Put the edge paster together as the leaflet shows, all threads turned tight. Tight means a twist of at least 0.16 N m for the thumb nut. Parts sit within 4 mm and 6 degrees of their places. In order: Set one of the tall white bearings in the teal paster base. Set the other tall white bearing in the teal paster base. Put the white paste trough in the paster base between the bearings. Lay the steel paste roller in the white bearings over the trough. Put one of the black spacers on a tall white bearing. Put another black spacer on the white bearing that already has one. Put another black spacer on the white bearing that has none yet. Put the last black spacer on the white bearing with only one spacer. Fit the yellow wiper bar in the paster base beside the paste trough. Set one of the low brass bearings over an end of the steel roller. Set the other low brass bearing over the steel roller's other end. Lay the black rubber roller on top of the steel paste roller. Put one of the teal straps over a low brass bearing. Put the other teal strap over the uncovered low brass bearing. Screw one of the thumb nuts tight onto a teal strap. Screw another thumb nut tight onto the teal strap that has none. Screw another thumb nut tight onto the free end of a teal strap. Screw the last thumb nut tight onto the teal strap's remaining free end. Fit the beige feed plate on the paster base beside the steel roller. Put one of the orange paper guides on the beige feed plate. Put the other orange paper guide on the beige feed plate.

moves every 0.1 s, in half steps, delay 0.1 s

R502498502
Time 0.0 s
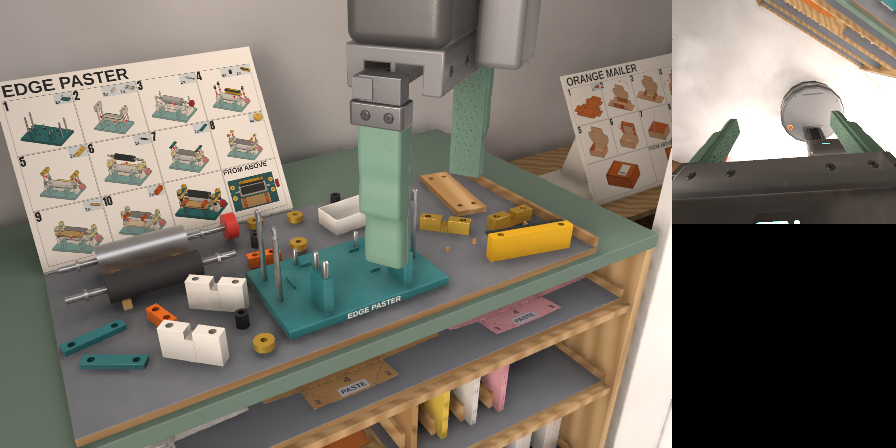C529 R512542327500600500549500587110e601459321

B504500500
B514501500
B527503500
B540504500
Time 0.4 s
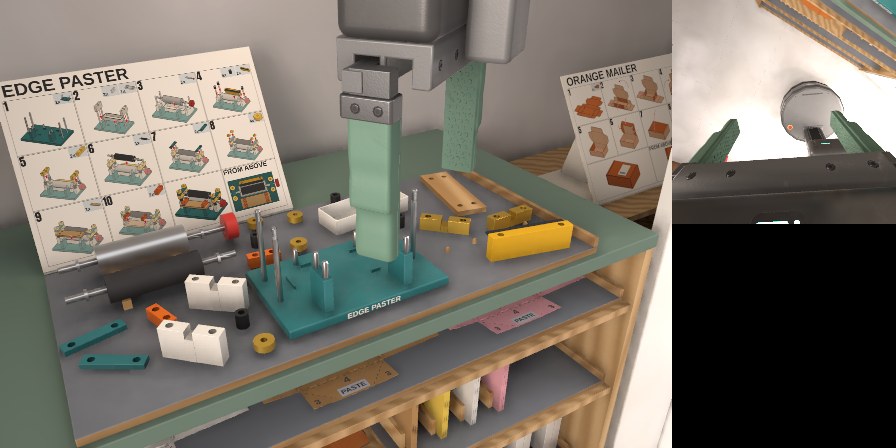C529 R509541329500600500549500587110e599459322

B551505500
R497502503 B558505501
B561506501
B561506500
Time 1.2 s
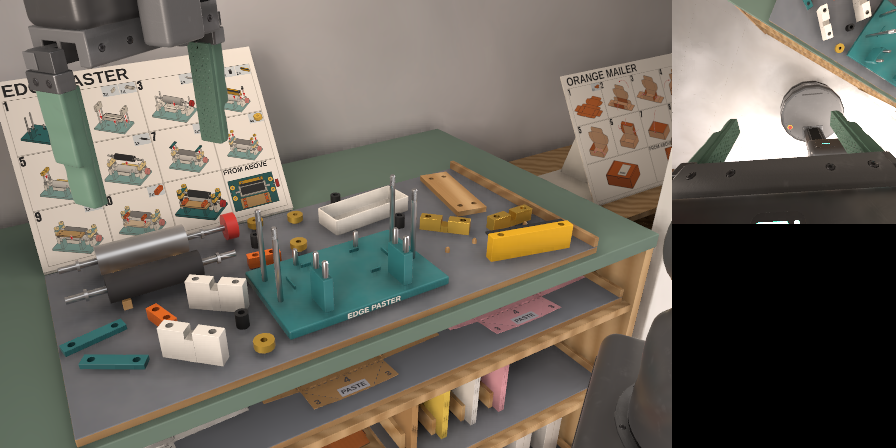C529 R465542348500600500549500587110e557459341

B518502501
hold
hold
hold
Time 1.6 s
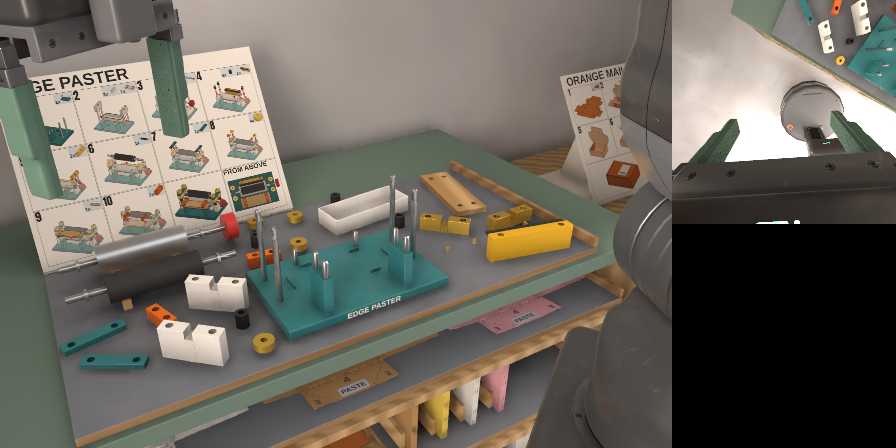C529 R459542350500600500549500587110e549459344

hold
hold
hold
hold
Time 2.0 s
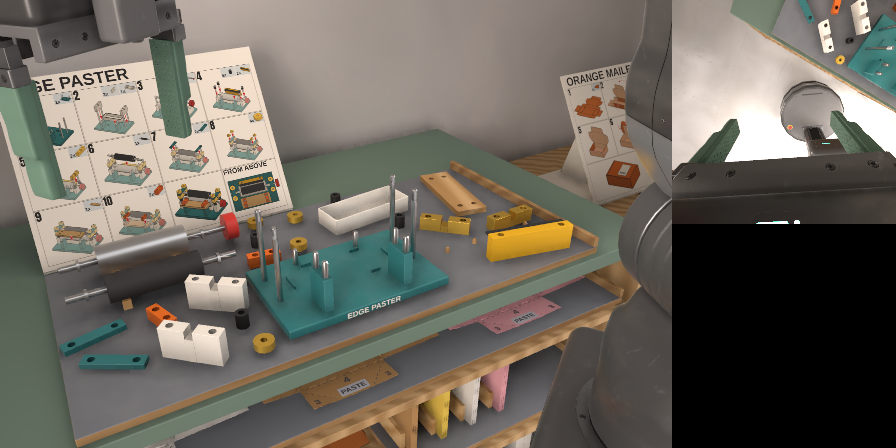C529 R459542350500600500549500587110e548459344

R502500508
R500504518500496500460
R500526537500494500460
R498550556500490500460
R497570568500488500460
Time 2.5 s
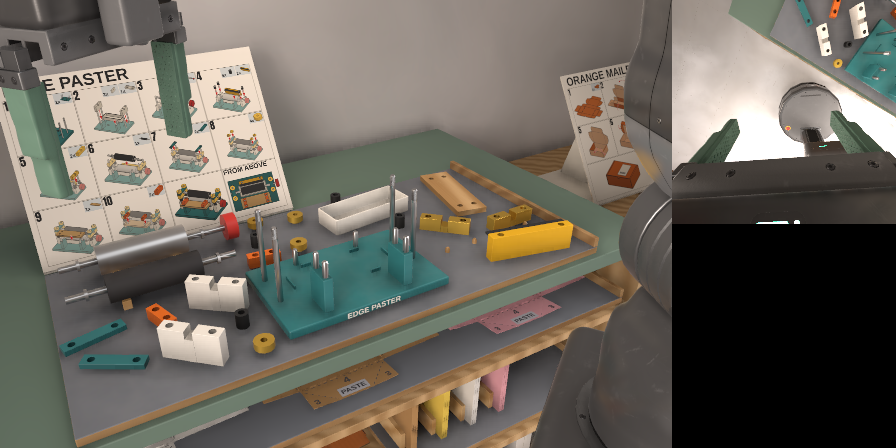C529 R459544354500600500547500589102e547459345

R496582573500488500460
R497590572500488502470
R497592572500488502500
R499592568500488500500
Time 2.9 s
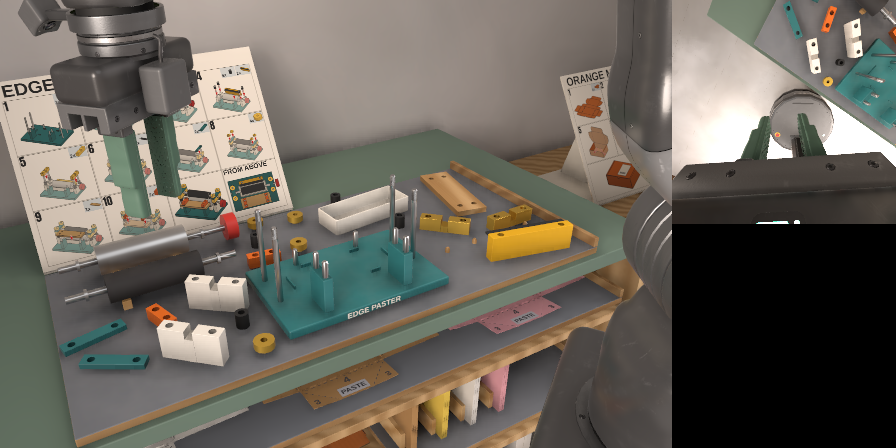C529 R458559367501600500539500592032e538462349

R498594564502490500500
R497594562502490502500
R499592560500490502500
R499582551500492502500
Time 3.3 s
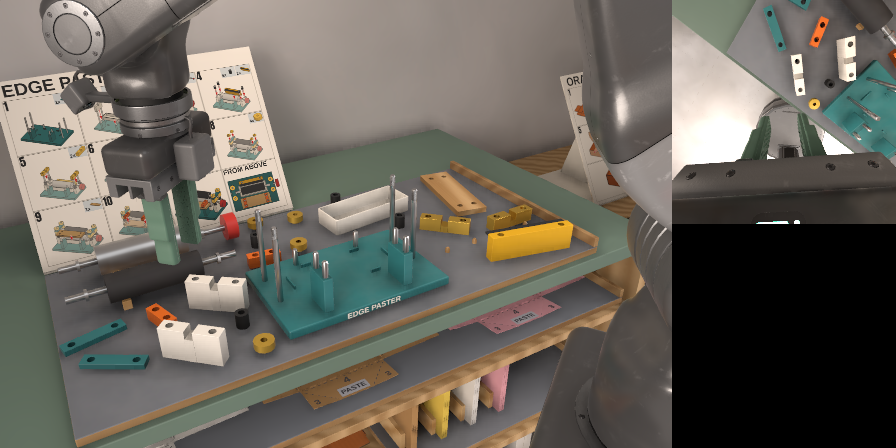C529 R457582383500600500531500595032e525467355

R499568543500492500500
R500546529
R501528516
R501512506502498502500
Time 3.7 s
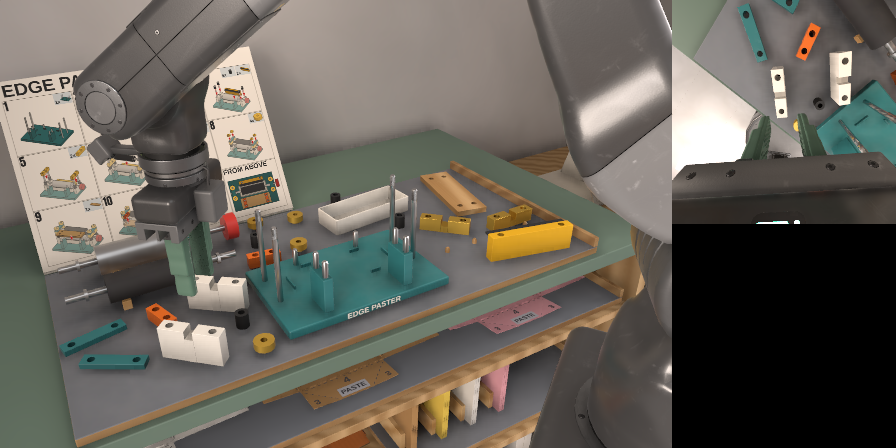C529 R456597392501600499525501597032e514474362

hold
hold
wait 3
R504498499
R504496499
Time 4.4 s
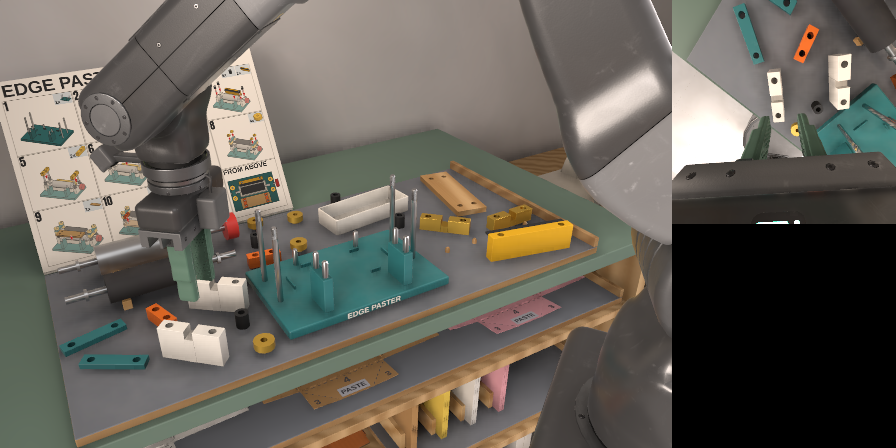C529 R456599393500600500524500597032e513474362

hold
hold
hold
R497508497
R490522494
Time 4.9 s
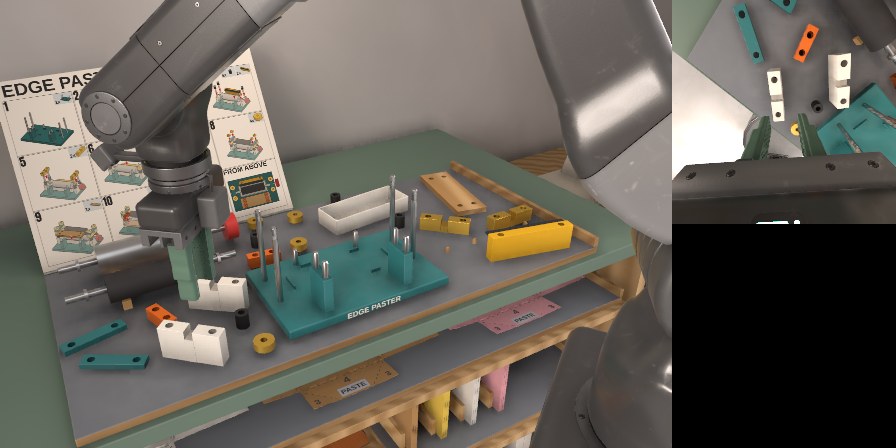C529 R456599393500600500525500597032e514474362

R484542493
R482554494
R489556494
R497550497
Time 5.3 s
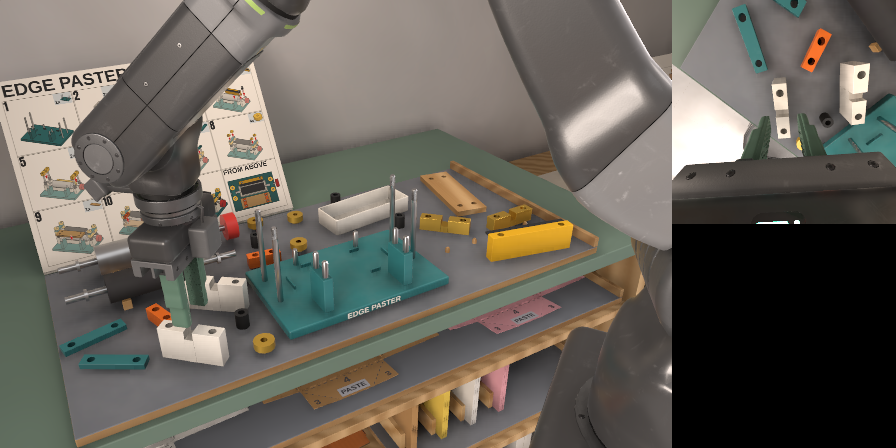C529 R453609392500600500524500597032e507479363

R502534498
R502518500
R502506500
hold
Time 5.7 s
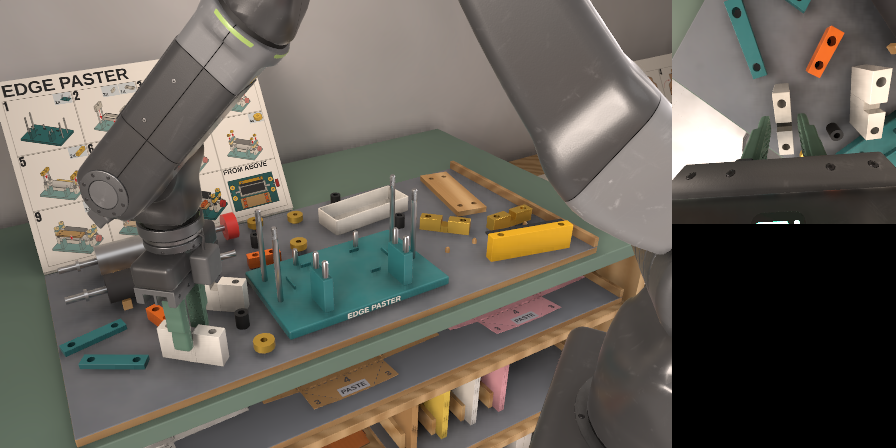C529 R452615392500600500524500597032e502483363

hold
R502498500500502500468
hold
hold
hold
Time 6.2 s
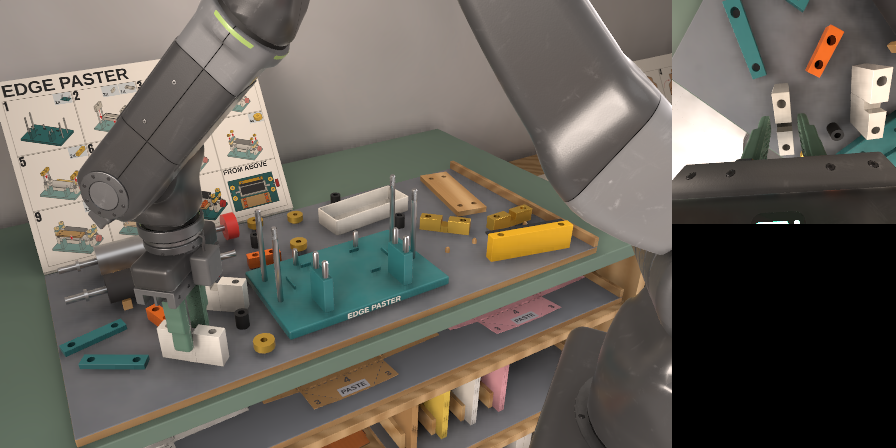C529 R452615392500600500525500597031e502483363

hold
hold
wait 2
R502486502
R502468502
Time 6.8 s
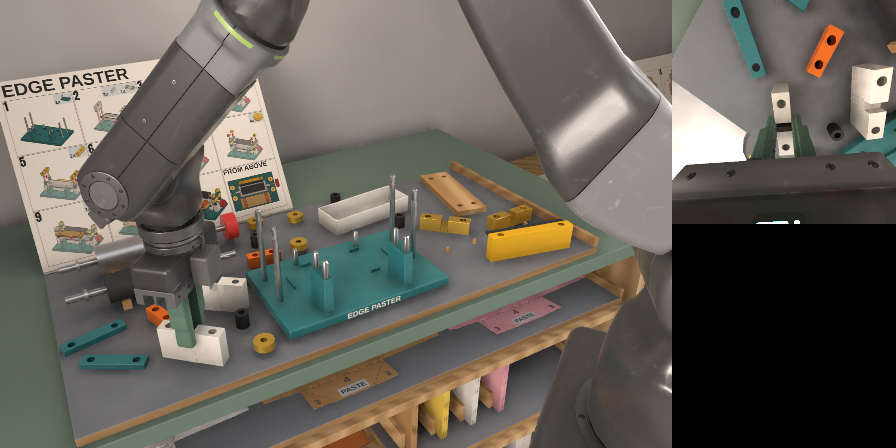C529 R452615392500600500525500597017e502483363

R508440510500508500500
R516418519500518500500
R528408533498528500500
R537408545500536500500
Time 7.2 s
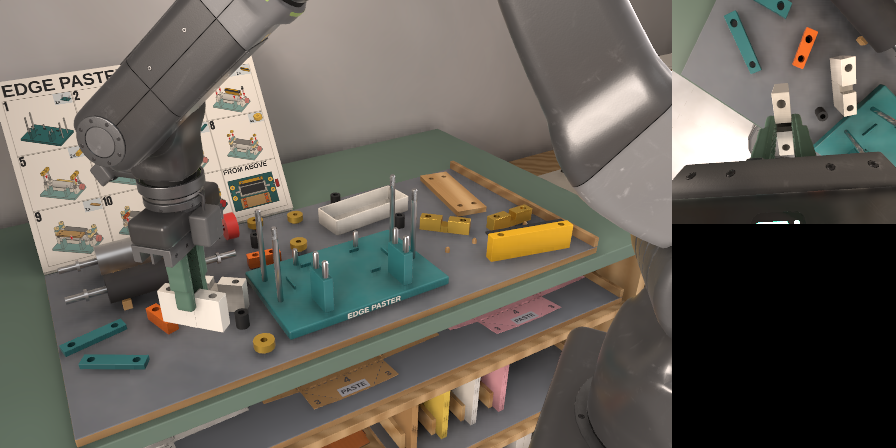C529 R455602395500600500534500594017e509477363

R543412554500544500500
R546420560500550500500
R549438565500556500500
R552458568500558500500
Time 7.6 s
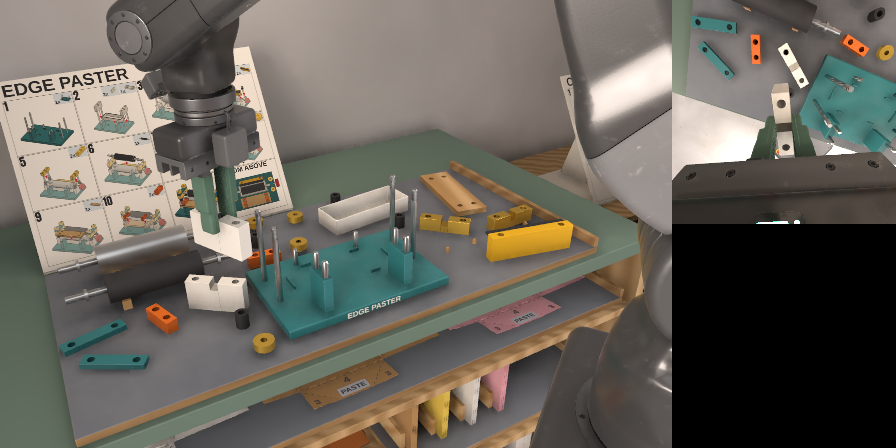C529 R462585405500600500560501580017e523469365

R546480561500552500500
R539496549502542498500
R525506531502526498500
R514512515500514500500
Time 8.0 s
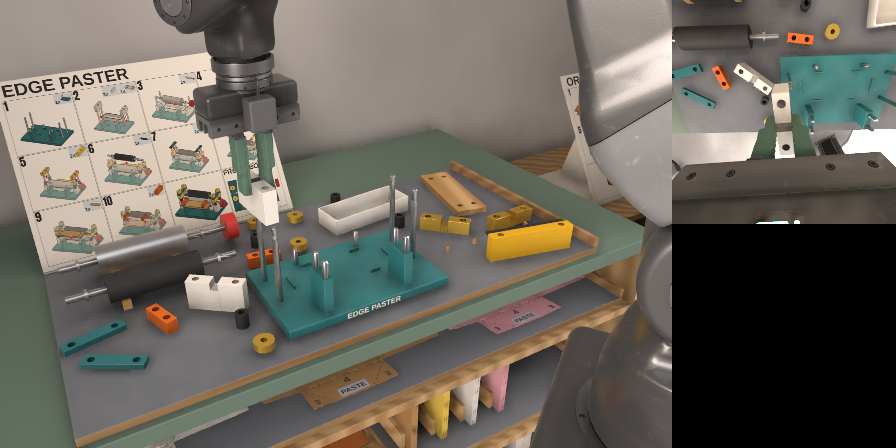C529 R472580418500600500585500552017e529467369

R507508505
hold
hold
hold
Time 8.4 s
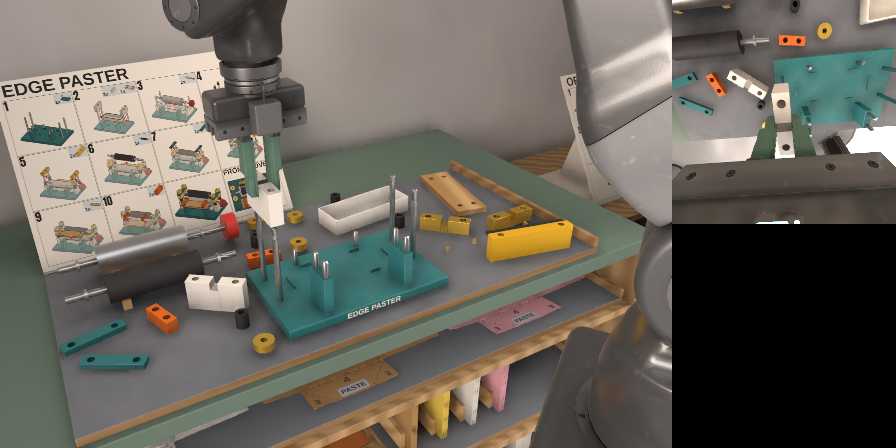C529 R474582420500600500588500547017e529468371

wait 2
R502504498
R502510498
R502514498
R502512500
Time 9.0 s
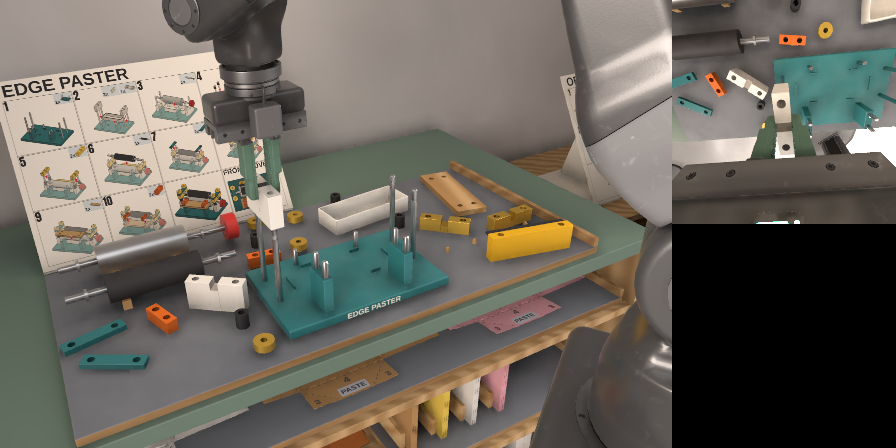C529 R474583420500600500588500547017e528468371

R502514500
R502516500
R502514498
R502508498
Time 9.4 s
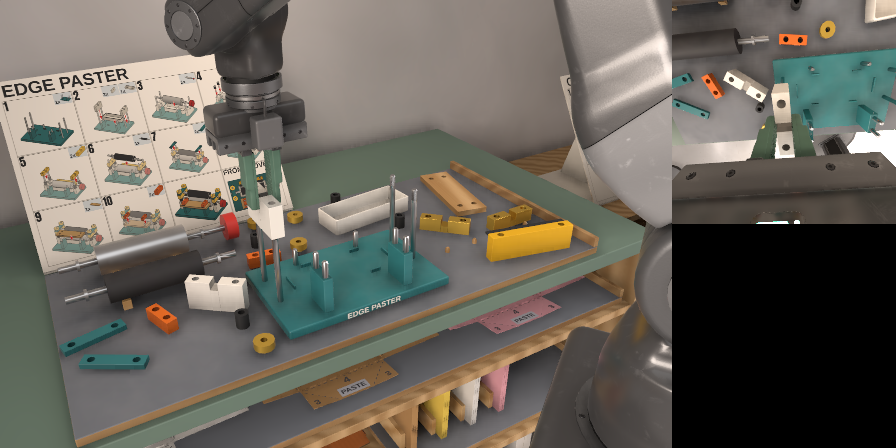C529 R473587420500600500588500547017e527469372

R502504500
R502502500
R502502500
R502504498
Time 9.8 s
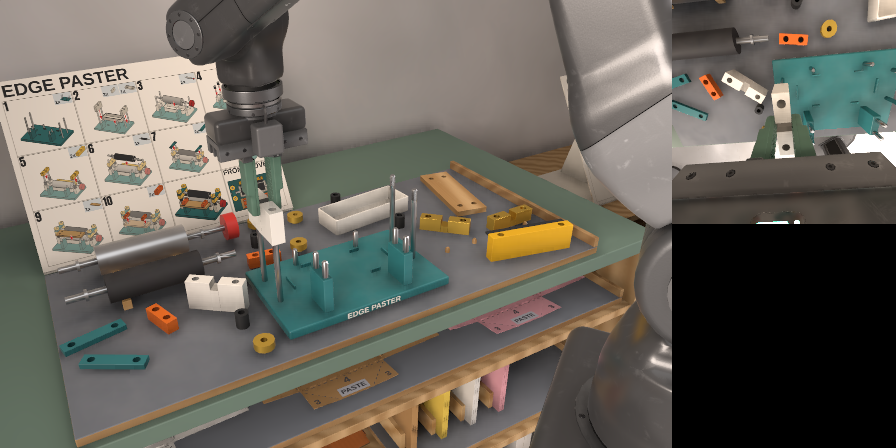C529 R473588420500600500588500547017e526470373

hold
hold
hold
R502510500
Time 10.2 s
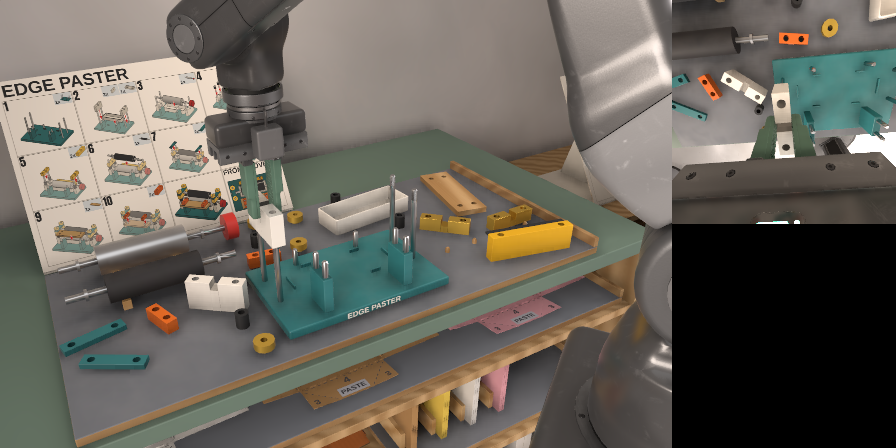C529 R474589420500600500588500547017e525470373

R502528500
R502554500
R502572500
R502574500
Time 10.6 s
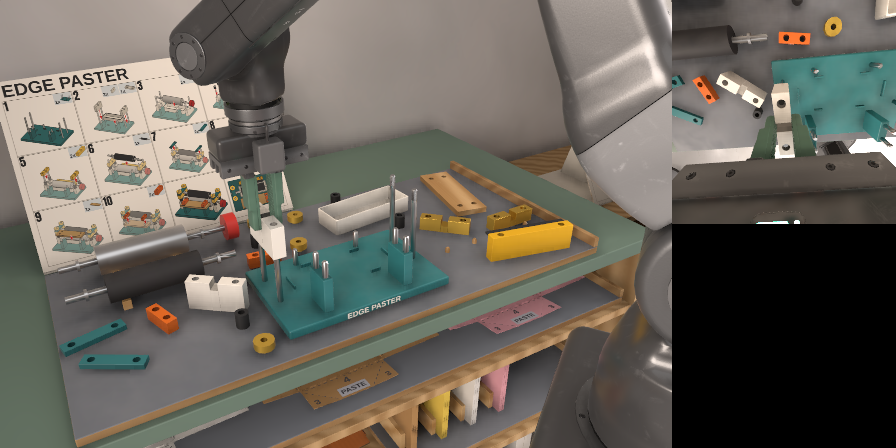C529 R473596420500600500588500547017e522472375

R502566498
R502546498
R502528498
R502512500
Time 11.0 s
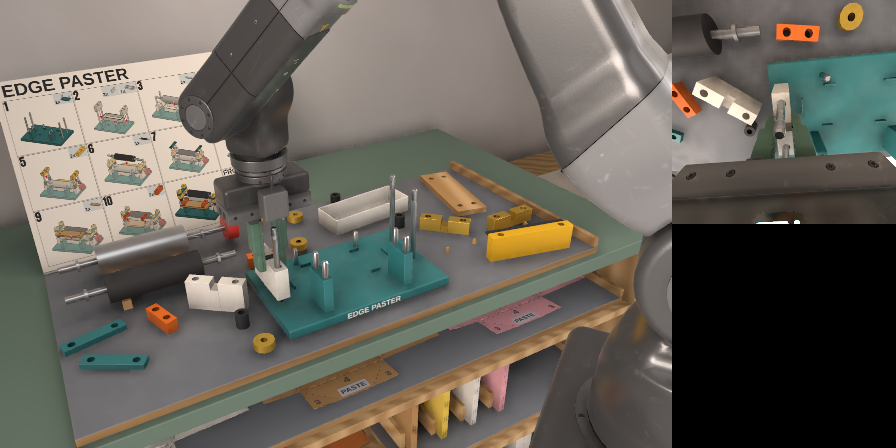C529 R473610420500600500588500547017e514479379

hold
hold
R502500500500500500510
R502500500500500500507
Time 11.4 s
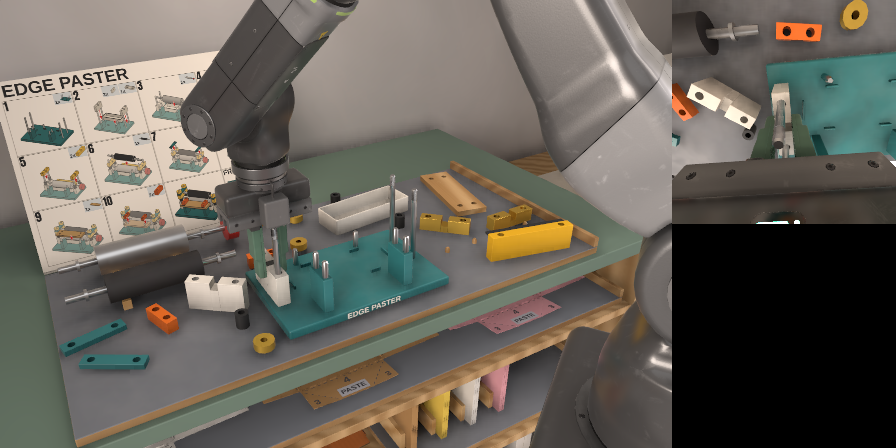C529 R474611420500600500588500547017e513479380

hold
hold
hold
hold
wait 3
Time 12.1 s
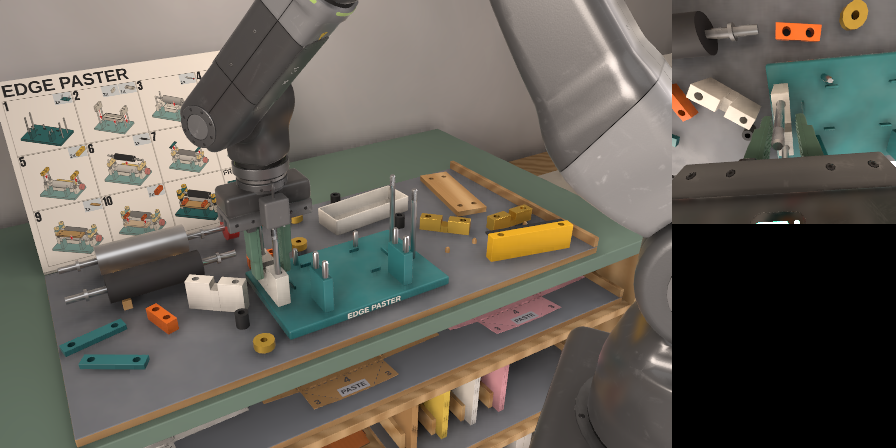C529 R474612420500600499588500547027e513479380

hold
hold
R502480498
R502458498
R500426498
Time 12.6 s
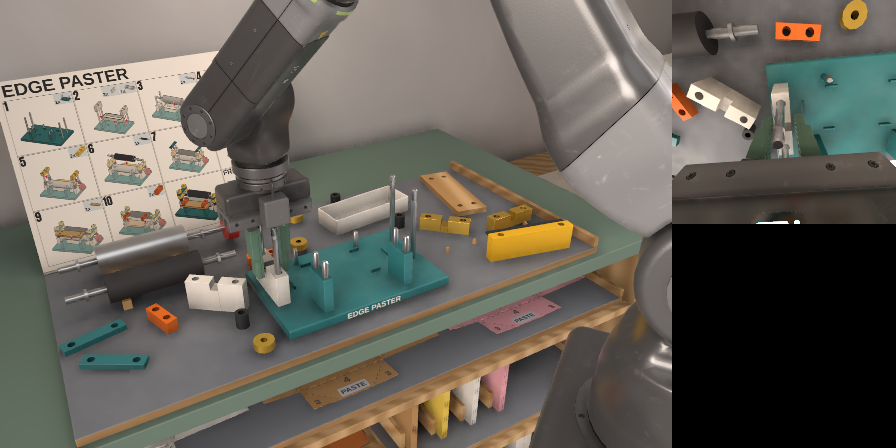C529 R474611420500600499588500547024e514479379

R496402499500492500503
R483392496500472500500
R468400495500454500507
R459438493500442500500
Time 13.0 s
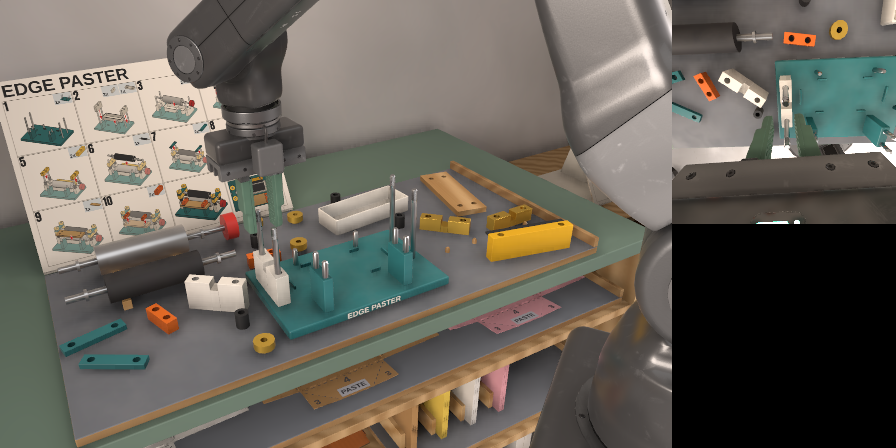C529 R472591420500600500584500555024e523471373

R456482493500436500500
R455536491500434500500
R457576493500436500500
R464592494500446500500
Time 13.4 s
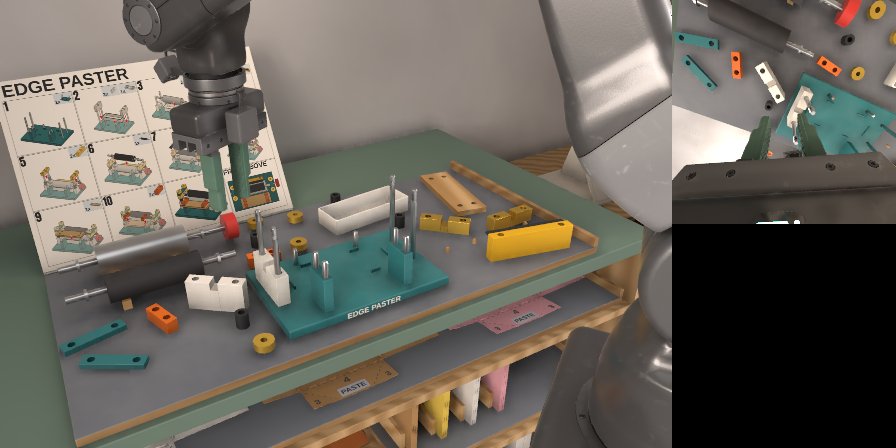C529 R462586418500600500551500586031e520472372

R472584494500458502500
R483560496500472502500
R493536495500484502500
R498516498
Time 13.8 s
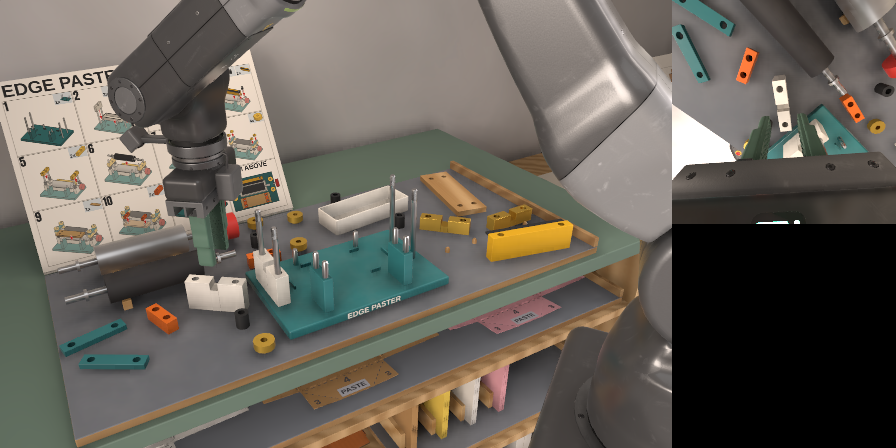C529 R456604417500600500520500598031e508481376

hold
hold
hold
R502508498
R502522498
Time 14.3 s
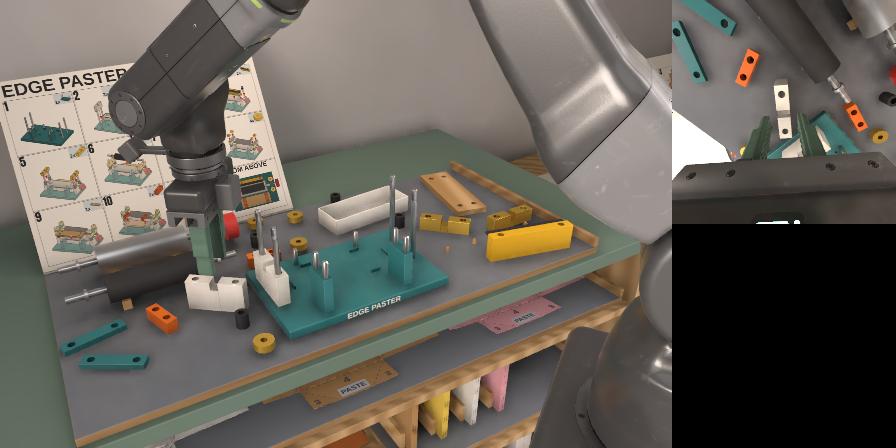C529 R455606417500600500518500598031e507482376

R502534500
R502540500
R502532500
R502518500
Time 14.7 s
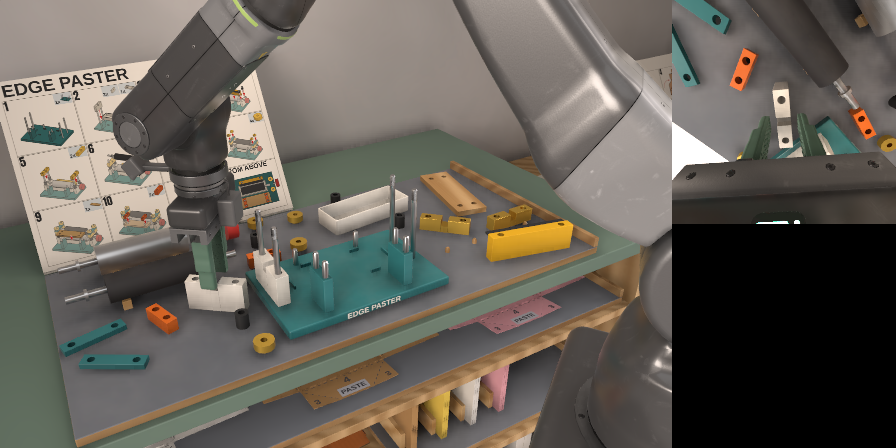C529 R455613417500600500518500598031e504486378

R502506500
hold
hold
R502498498502500500468
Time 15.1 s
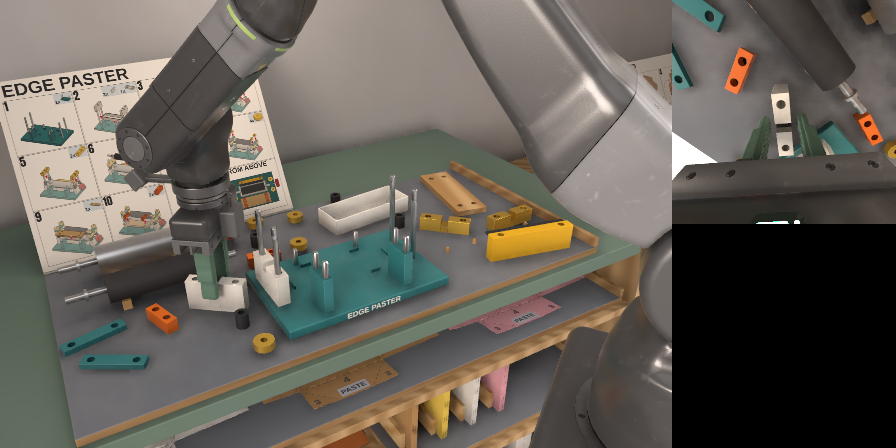C529 R455616417500600500518500598031e503487378

hold
R502498500500500500500
hold
hold
